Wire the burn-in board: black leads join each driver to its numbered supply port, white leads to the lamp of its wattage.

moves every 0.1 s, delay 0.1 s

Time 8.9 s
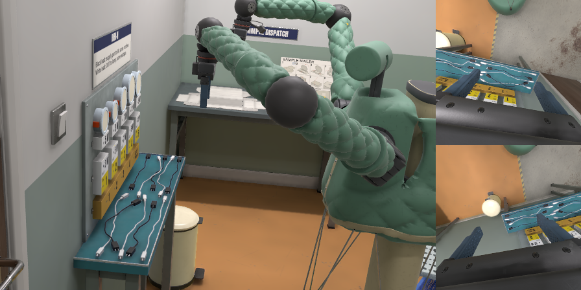C518 R525586778491599496491495401110e640539843 L497597644500600500495500400110e548563530

R502506515497502506500e510517513
R502507515497502506500e510518513
R502508514496501507500e510520513
R501508513496501507500e510521513
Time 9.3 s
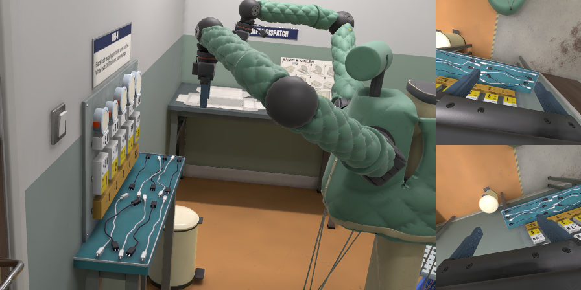C518 R525589785482598491489489401110e646547849 L497597644500600500495500400110e548563530

R501509513496501507500e509523514
R500511513496501507500e508525514
R500512512496501507500e507527515
R499513511496500507500e506528514
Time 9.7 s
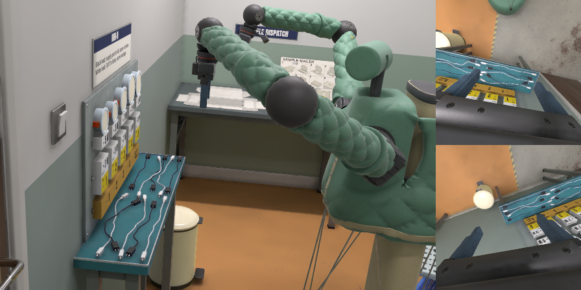C518 R525593791472595486489482402110e652558855 L497597644500600500495500400110e548563530

R499514510496499508500e504530513
R498515510497498508500e504532514
R498516510498497507500e501532513
R497519510499496506500
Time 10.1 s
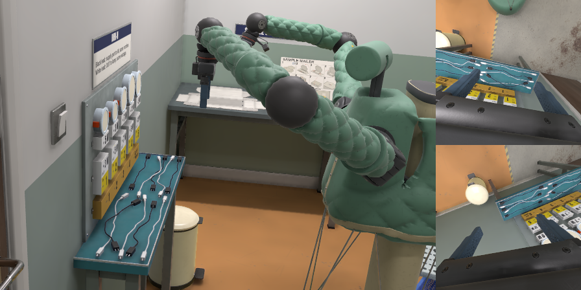C518 R524600796463591480492476403110e656572861 L497597644500600500495500400110e548563530

R497522511500495505500
R496524512502494504500
R496526512503493503500e493532510
R496529512505491502500e490534510
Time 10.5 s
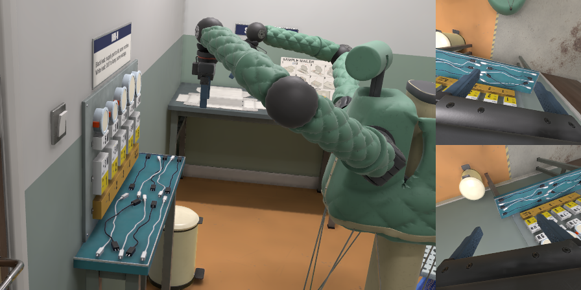C518 R522609801458588477501475403110e657586866 L497597644500600500495500400110e548563530

R496531511506490502500e487536509
R495533509507488502500e484539509
R494532506507488501500e482539509
R492533503507487501500e476539507
